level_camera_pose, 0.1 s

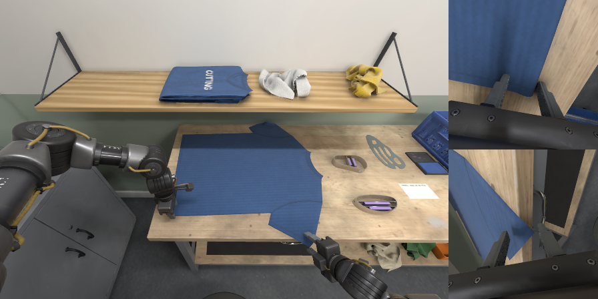R 306 702 214, -17 71 68, 18 71 -68, 50. L -205 697 338, 0 100 1, 4 1 -100, 48. Base. Head 0 46. Camera 864, 0 72 70, 100 0 0
R577676303483571568518571432050 L449674335500600501504501400048 B500500500 E500500

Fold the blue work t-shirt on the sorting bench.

R577676304483571568518570431047 L449675334500600500504500400045
